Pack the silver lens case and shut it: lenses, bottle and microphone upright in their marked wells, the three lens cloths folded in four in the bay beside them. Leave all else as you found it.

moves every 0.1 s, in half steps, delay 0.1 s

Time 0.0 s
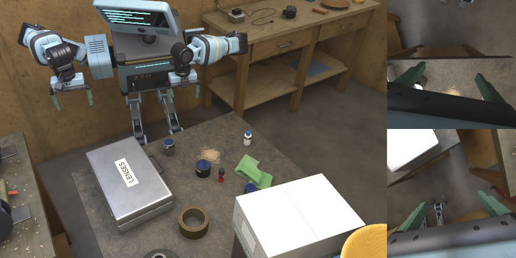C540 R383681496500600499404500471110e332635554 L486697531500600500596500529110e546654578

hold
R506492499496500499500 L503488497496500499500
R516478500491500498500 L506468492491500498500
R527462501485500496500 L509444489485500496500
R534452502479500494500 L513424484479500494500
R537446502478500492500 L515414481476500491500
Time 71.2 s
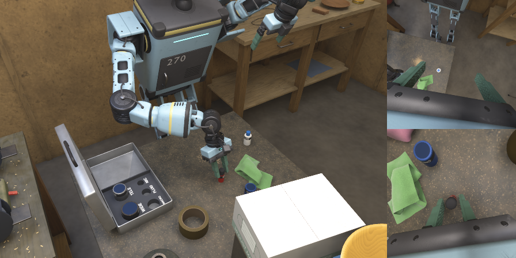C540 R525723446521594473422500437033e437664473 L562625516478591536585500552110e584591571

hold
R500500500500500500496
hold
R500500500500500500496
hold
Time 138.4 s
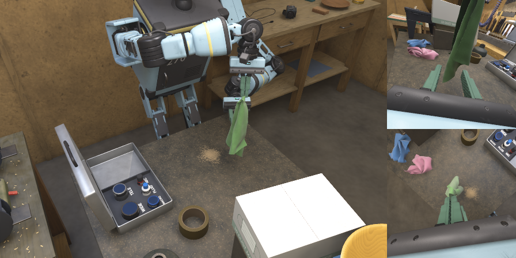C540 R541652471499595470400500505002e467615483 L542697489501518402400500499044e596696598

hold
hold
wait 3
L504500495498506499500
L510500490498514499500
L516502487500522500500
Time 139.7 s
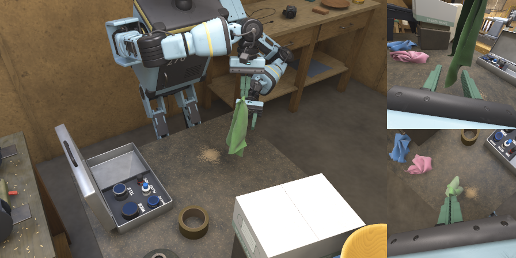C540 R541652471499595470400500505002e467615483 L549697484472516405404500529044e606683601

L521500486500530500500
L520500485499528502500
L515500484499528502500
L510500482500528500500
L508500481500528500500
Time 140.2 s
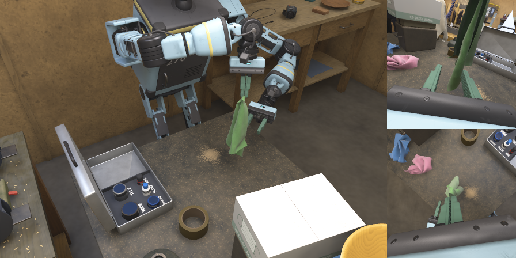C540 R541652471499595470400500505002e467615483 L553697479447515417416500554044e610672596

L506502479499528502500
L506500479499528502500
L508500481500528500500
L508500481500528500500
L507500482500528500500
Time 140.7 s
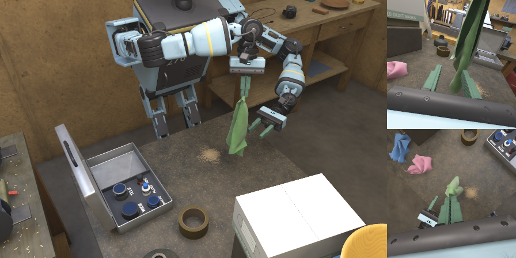C540 R541652471499595470400500505002e467615483 L555697475428514432431500572044e609667587

L506502487500522500500
L505500491500516500500
hold
hold
hold
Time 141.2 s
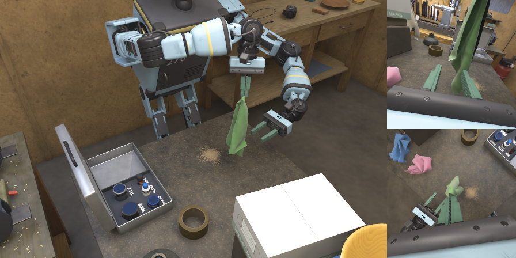C540 R541652471499595470400500505002e467615483 L556698472419514443443500582044e604666577

L492500494499494502486
L483498486497490503500
L475496480497484503500e499506502
L469496478497480503500
L472498477499484502500
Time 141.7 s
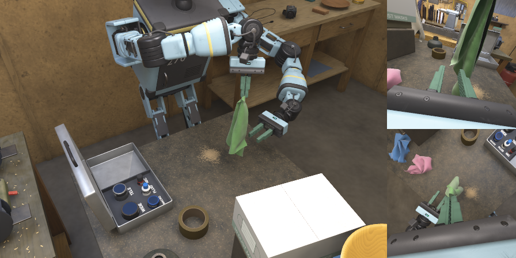C540 R541652471499595470400500505002e467615483 L552697469424512436435500576030e604667577

L475500480499490502500
L480502481
L481504482
L482502480
L483502483
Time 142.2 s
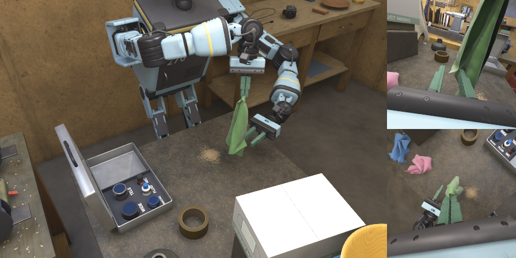C540 R541652471499595470400500505002e467615483 L546697463428510431431500572030e601670575

L484502487
L492502491
L497502495
L498500499
hold
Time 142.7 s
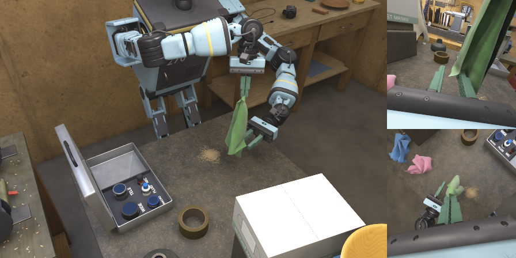C540 R541652471499595470400500505002e467615483 L543698460428510431431500572030e599671571

hold
hold
hold
hold
hold
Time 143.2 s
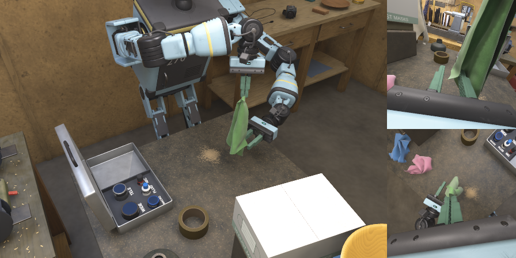C540 R541652471499595470400500505002e467615483 L543698460428510431431500572030e599671571

hold
hold
hold
hold
hold
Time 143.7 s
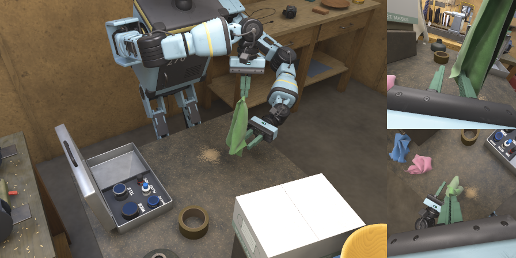C540 R541652471499595470400500505002e467615483 L543698460428510431431500572030e599671571

hold
hold
hold
hold
hold
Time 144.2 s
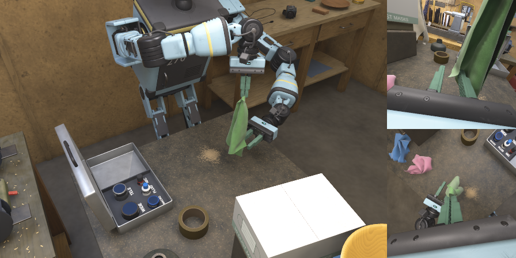C540 R541652471499595470400500505002e467615483 L543698460428510431431500572030e599671571

hold
hold
hold
hold
hold
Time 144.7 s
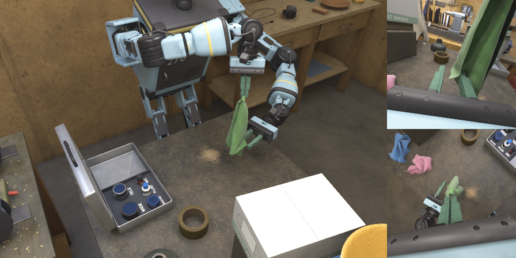C540 R541652471499595470400500505002e467615483 L543698460428510431431500572030e599671571

hold
L500500500500500500493
hold
L500500500500500500493
hold
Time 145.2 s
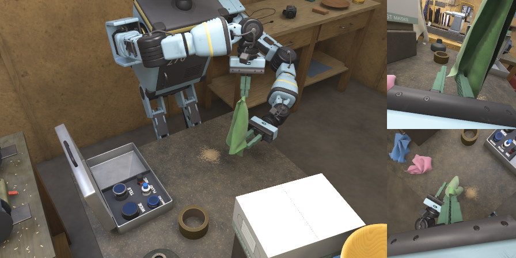C540 R541652471499595470400500505002e467615483 L543698460428510431431500572017e599671571

L500500500500500500494
hold
L500500500500500500497
hold
L500500500500500500497
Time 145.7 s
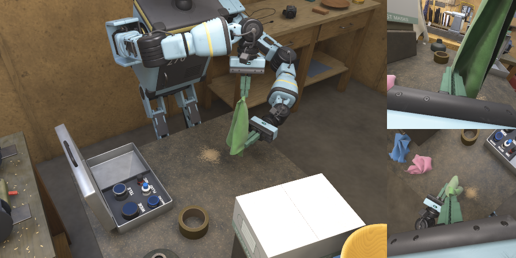C540 R541652471499595470400500505002e467615483 L543698460428510431431500572004e599671571

hold
hold
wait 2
R497502500500494500500 L505502504503500497504
R493504499500488500500 L508502506505500494500
R491504498502484501500 L509502508506502492500
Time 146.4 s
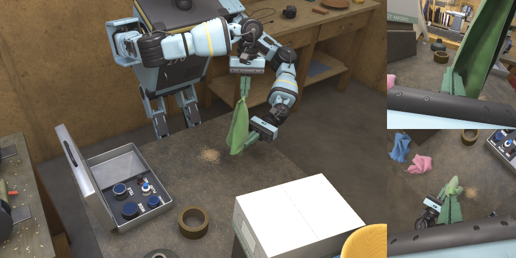C540 R541652471499595470400500504002e466615483 L543698461428511431431500572002e599670572

R490504497502482501500 L508502509506502492500
R490506497500480503500 L508500509506502492500
R490506497500480503500e484498492 L510500510508502491500
R490506497502480501500 L511500512509502489500
R488506496502478501500 L511498512509502489500
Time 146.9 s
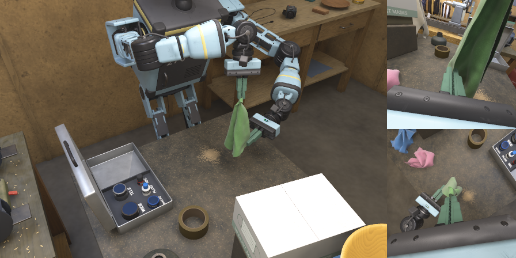C540 R538653471503595470401498486002e462616480 L546698463429521433432501573002e602664572

R485508496502476501500 L510498510509502489500
R487506497502474501500 L510498510510502488500
R487506494502474501500 L510496513510504488500
R485506496502474501500 L511494514509504486500
R485508496502472501500 L510494513509502486500
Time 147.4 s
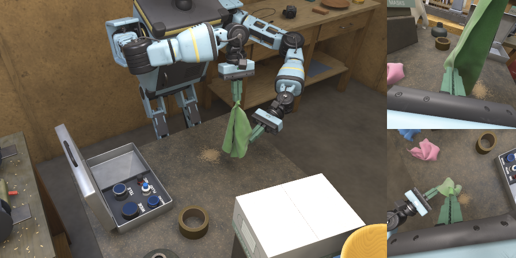C540 R534655469508596472407498464002e455618477 L548698467430535437434502575002e605653572

R485508496500472503500 L508494512511502486500
R485508496502470504500 L507492513511504486500
R484508495503470503500e474504491 L507490513511504486500
R484508495502470501500 L509490515511502486500
R484508495502470501500 L506488515513502484500e489436491
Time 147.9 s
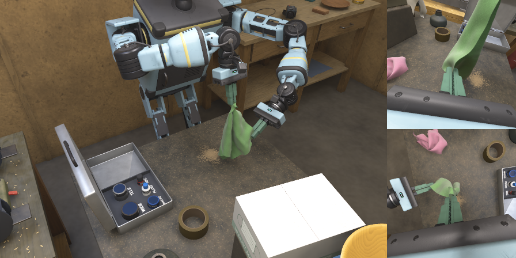C540 R530657468513596477420496440002e448621474 L551696470434549443436504577002e605639571

R484508495502468501500 L506486515513504484500e483432489
R484508495502468501500 L506486512513504484500e482440490
R484510495502468501500 L504486511511502486500e480446489
R483510496502468504500 L501486514511504486500e481450492
R481508495502468504500 L501484514513504484500
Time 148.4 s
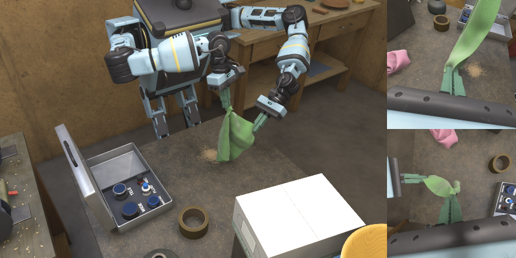C540 R526660467518597482442496419002e441623472 L553693474441564451438504579002e602623569

R484508495502468501500 L503482513511502483500
R484512495502470501500 L503484513513502484500
R484508495502470501500 L498480512513504484500e479466494
R484508495500468503500 L498480512513504484500e483472496
R484508495500468503500 L498482512511502486500e483472499
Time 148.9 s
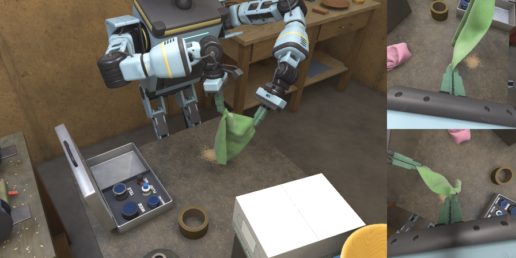C540 R521662465520597489469496405002e435627471 L553688478451577460441504581002e596610567

R484506495502470501500 L497478510511502486500e477468494
R483510496503470503500 L494482511511504486500e477472494
R484506495502470501500 L495476506510504485500e475472493
R484510495500472503500 L495482509511504486500e477476494
R485508496500472503500 L495480509510502488500e478478495
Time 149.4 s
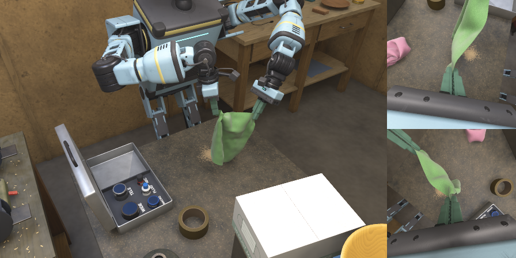C540 R517664464520598496498497400002e431630470 L552682481461587470444503583002e590603566

R487508497502472501500 L492480509510502488500e480480496
R487506494502474501500 L492480509510502488500e479484491
R487504494502476501500 L492476506510502488500e479484494
R487508497503476503500 L491480505510504488500e479488491
R488508496500476503500 L491482505509504489500e481490492
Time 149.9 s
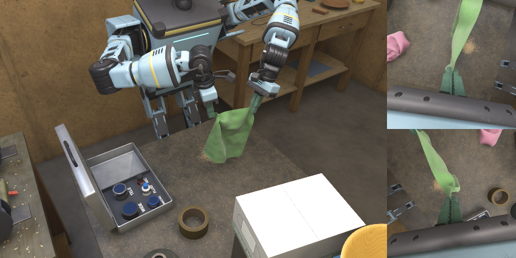C540 R513666463519598502523498403002e428631470 L551677483472594479446502584002e584597565

R488506496500478503500 L492480504508502491500e482490493
R490508497502480501500 L492484504508502491500e485494493
R490504497500482500500 L490482502508502491500e485494493
R490504497502482501500 L489486504508502491500e486498491
R491504498502482501500 L492486504506502492500e489498494
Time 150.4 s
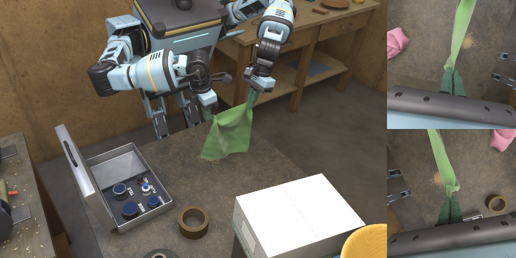C540 R510668462516598507542499409002e427633469 L548672484480597487448501585002e579595562

R494504498500486500500 L493488502505502494500e492500494
R497502497500492500500
R498502499 L497500500501500498500
hold
hold
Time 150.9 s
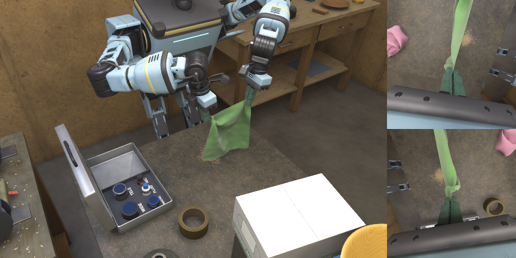C540 R508669461515598509552500414002e427634469 L546669485485598491449500586002e577595561

hold
hold
hold
hold
hold
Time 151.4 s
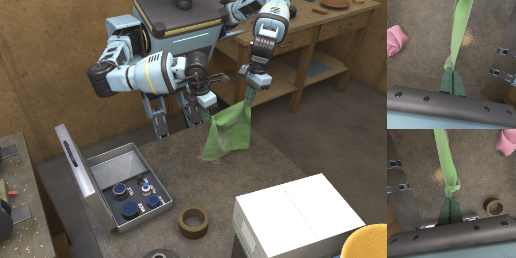C540 R508669461515598509552500414002e427634469 L547669485485598491449500586002e577595561

R495500506497500503500 L498500509503500497500
R489502514495500506500 L495500519504500495500e502496504
R484504523496500505500 L487502525504500495500e512500510
R482508532 L483504530e521506512
R479512535 L478504534e523504516
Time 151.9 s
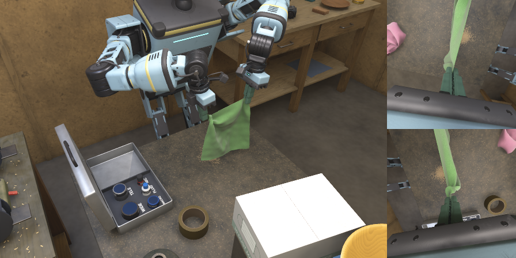C540 R506669464512599507551499414002e425633469 L545670488488599493448500586002e578594562

R478514536 L475504537e523504516
R477514538 L475504537e521504515
R476516539 L477508538
R474518541 L474510541
R473520543 L473512543
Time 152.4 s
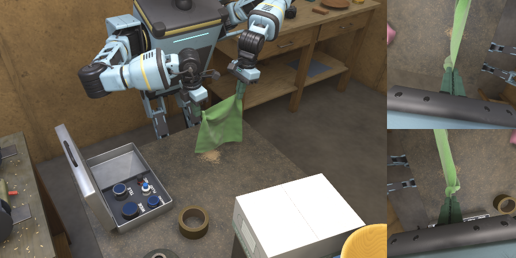C540 R500673474512599507551499414002e418635470 L539671498488599493448500586002e583595566

R474524541 L473516543
R478528536 L477520538e509502508
R487530523 L487524523e516516500
R494530508 L496528507e513522493
R504534493 L505534494e504518488
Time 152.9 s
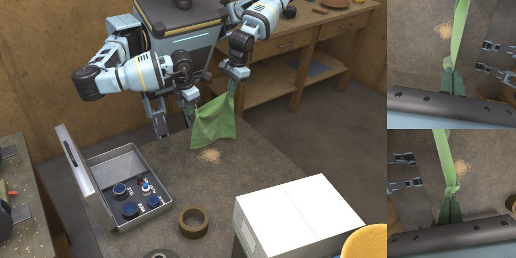C540 R494680484512599507551499414002e413639470 L533676508489599493448500586002e585594568

R510540482 L511540483
R513540477 L513540477
R515536476e511510499 L517536475
R516532474 L517532475
R516530474 L517530473
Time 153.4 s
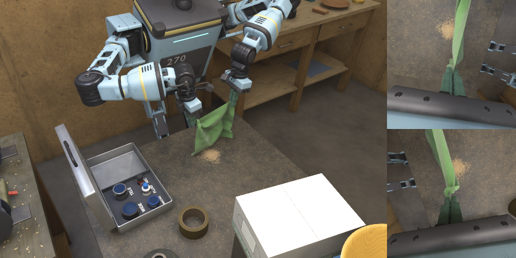C540 R497690480512599507552500414002e414643470 L536686504488599493448500586002e586601564

R516530471 L518530471
R517528470 L520528470
R517528470 L521528468
R518528468 L521528468
R518526468 L520526470
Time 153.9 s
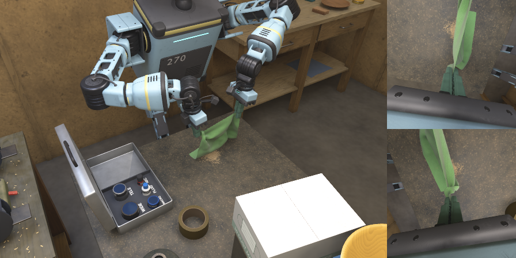C540 R502699471512599507552500414002e419647470 L541695494488599493448499586002e586610558

R517526470 L520524470
R518526471 L521526468
R518526471 L521526468
R517524470 L520524470
R518522468 L520524470
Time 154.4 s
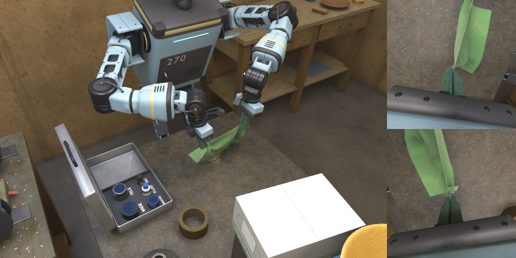C540 R507705464512599507552500414002e424650470 L546701487488599493448499586002e585617554

R518522468e527500499 L521524468
R518522468e526502500 L522524466
R518520468 L521522468
R518522468 L521522468
R518520468 L521524468
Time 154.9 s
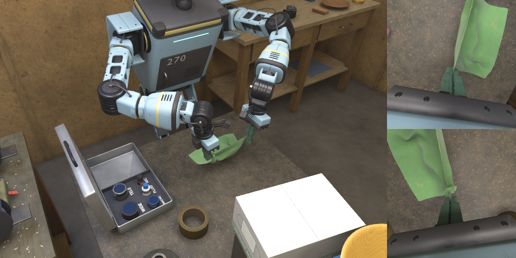C540 R512711455512599507552500414002e431652470 L551708478488599493449499586002e582626550

R518520468 L521522468
R517518470 L521518468
R516514471 L518516471
R512510479 L515512479
R509508486 L510508485
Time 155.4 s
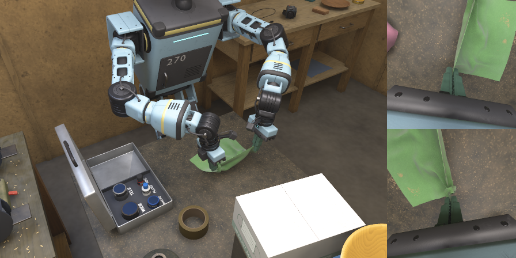C540 R517716447512599507551500414002e439655471 L557713469487599493449499586002e577635545

R504504493 L505504494
L501502498
hold
L500500500
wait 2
R499498502497500500500 L499496504497500497500
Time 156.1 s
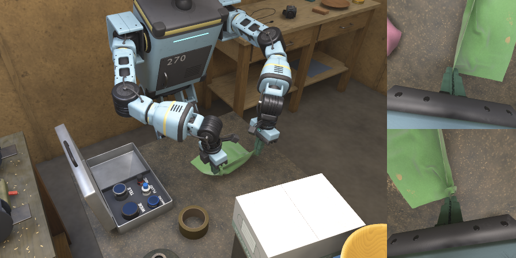C540 R518717445512599507551500414002e441655471 L558715467488599493448500586002e575637544

R496496505494500498500 L494492511495500496500
R494492511491500495500 L490488515494500495500e516462513
R491492514489500494500 L488486521492500494500
R489492517488500493500e465490495 L484484526489500494500
R490494518488500493500 L482486529489500494500
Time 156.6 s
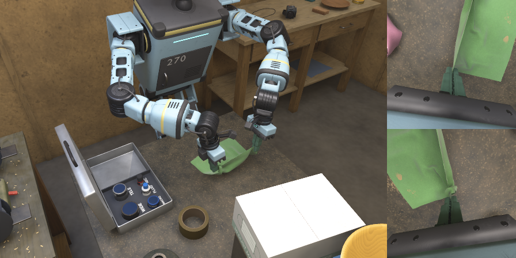C540 R517716447515599501551493414002e436655471 L556713470492599488449506586002e579630547

R491498521488500493500 L482494532489500494500
R488504521488500493500 L482500532489500494500e516472518
R489502520486500491500 L483500530488500493500e519482518
R489504520486500491500 L482504532488500493500e516486515
R488504521488500493500 L482506532488500493500e516490515
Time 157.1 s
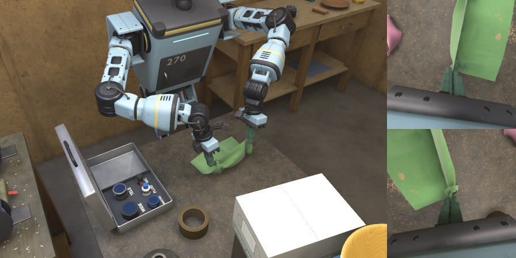C540 R514715452522597488550478416002e426654470 L551711478498597477449519584002e583620552

R489504520488500493500 L481506533488502493500e516498513
R489506520488500493500 L480508530488502493500e512500510
R489508520488500493500 L480510530488500493500e506500505
R489508517488500493500 L483510530488500493500e511506506
R489510520488500493500 L483510530488500493500e510518503
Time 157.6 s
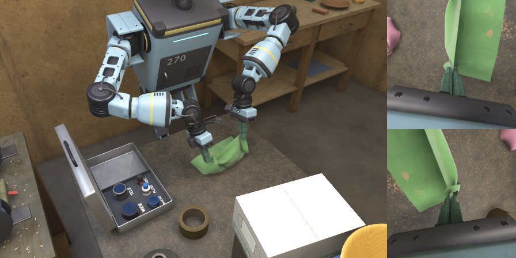C540 R511717458529593477548465420002e419655471 L546713487505594466452532581002e587619555

R490512518488500493500 L484514529489500491500e507516501
R492510516488500493500 L484516529486500491500
R489518517489500494500 L483524530488500493500
R493512515489500494500 L484520526488500493500
R493516515491500495500 L486522527489500494500
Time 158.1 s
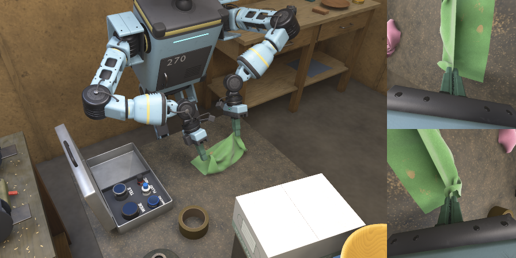C540 R508720463536587467545453424002e413659472 L541717495511588454454545577002e588624555

R493516512491500495500 L487524525489500494500
R493518512491500495500 L488526521492500494500
R494520511493500496500e496510505 L489528520494500495500e487524487
R495520509494500498500 L492528519494500495500
R496516507 L495524516495500496500
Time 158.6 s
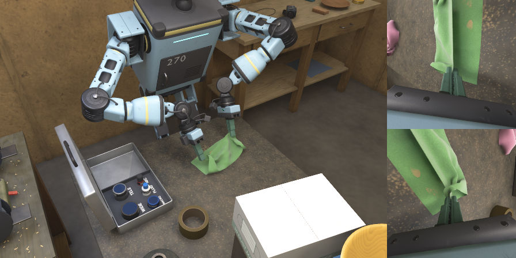C540 R507725467540583461543445428002e411663474 L538724501516583447457554572002e587631552

R496514507497500497500 L496522515497500497500
R497510503 L497516510
hold
R500502497499502502500
hold
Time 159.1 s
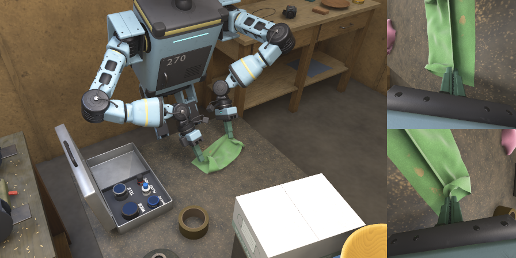C540 R506728469541581459542443430002e411665475 L536729504517581444458557570002e586636551

hold
hold
R496500499 L497500503
R494500501 L495502506
R492500504 L490502510
